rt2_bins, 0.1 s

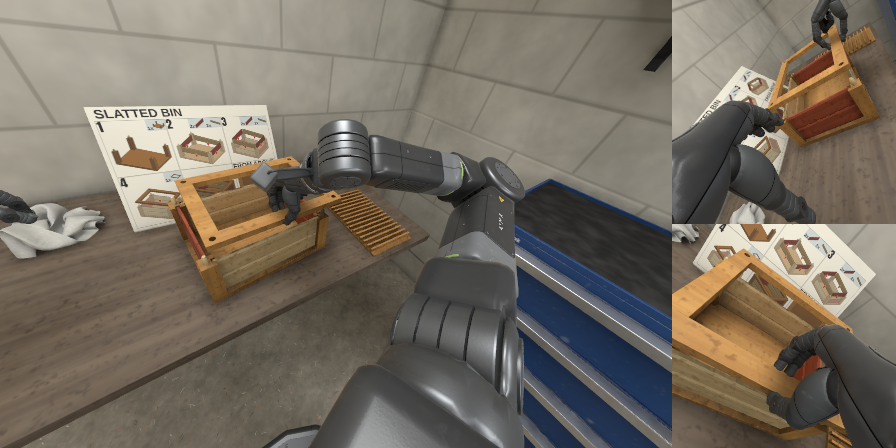R 398 -331 169, 13 1 -99, 95 -29 12, 24, tips 17 29 123, 24 68 125, 7 69 125, -10 43 56, -22 42 51. L 578 21 213, 1 -35 -94, -2 94 -35, 96, tips 15 12 123, 21 -106 124, 4 -106 125, -13 -107 122, -28 -104 102. Base. Head -54 36. Camera 126 -73 474, 37 -66 -65, -80 -58 13

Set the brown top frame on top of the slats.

0 129 133 128 128 128 129 229 128 128 128 128 128 128 128 128 128 128 128 128 128 128 128 128 128 128 128 128 128 0 128 128 128 128 128 128 128 128 128 128 128 128 128 128 128 128 128 128 128 128
